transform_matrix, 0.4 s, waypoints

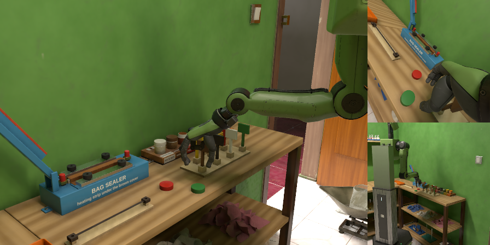R 430 -158 879, 3 2 -100, 100 -4 3, 50, tips 15 14 124, 24 79 125, 6 80 126, -10 40 66. Base. Camera 222 816 1320, 24 -92 -30, -97 -26 1
matrix: 0.036 0.999 0.028 0.430 0.999 -0.037 0.019 -0.158 0.020 0.028 -0.999 0.879; gripper: 0.050; thumb: 0.015 0.014 0.124; index: 0.024 0.079 0.125; middle: 0.006 0.080 0.126; ring: -0.010 0.040 0.066
base: 0.000 0.000 0.000

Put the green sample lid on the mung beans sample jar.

matrix: -0.064 0.998 0.002 0.420 0.998 0.064 0.002 -0.127 0.002 0.002 -1.000 0.846; thumb: 0.014 0.014 0.124
